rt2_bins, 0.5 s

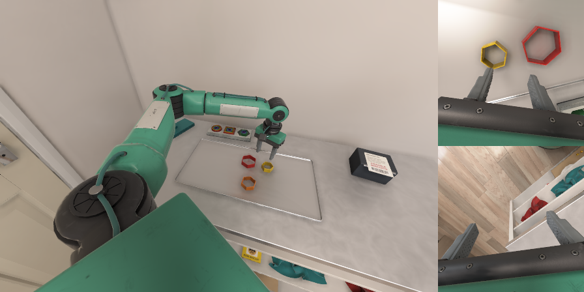R 430 -445 265, 0 0 -100, 0 100 0, 110. L 603 309 66, -1 0 -100, -5 100 0, 56. Base. Head 48 41. Camera 111 62 551, 51 56 -65, 74 -67 0

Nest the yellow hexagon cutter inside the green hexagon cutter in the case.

0 128 128 128 128 128 128 0 116 101 118 128 128 128 125 128 128 128 128 128
